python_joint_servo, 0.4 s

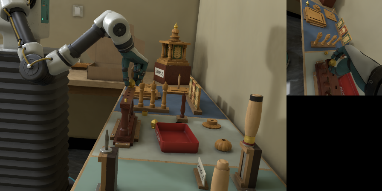R joints 28 24 109 53 -102 -30, 499 -252 932, -1 0 -100, 63 78 0, 28, tips 16 25 125, 24 69 125, 6 68 125, -9 40 57, -22 40 52. Torso joints 336. Base. Camera 568 -1233 1117, -2 97 -23, 100 4 7
arm.servo_j([0.482, 0.414, 1.900, 0.926, -1.776, -0.517])
arm.gripper.move(0.028)
arm.move_thumb(0.016, 0.025, 0.125)
arm.move_index(0.024, 0.069, 0.125)
arm.move_middle(0.006, 0.068, 0.125)
arm.move_ring(-0.009, 0.040, 0.057)
arm.move_little(-0.022, 0.040, 0.052)
torso.move(0.336)
base.move(0.000, 0.000, 0.000)

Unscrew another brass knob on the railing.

arm.servo_j([0.389, 0.140, 2.047, 0.193, -1.739, 0.002])
arm.gripper.move(0.031)
arm.move_thumb(0.015, 0.024, 0.125)
arm.move_middle(0.006, 0.069, 0.126)
arm.move_ring(-0.010, 0.040, 0.062)
arm.move_little(-0.021, 0.039, 0.056)
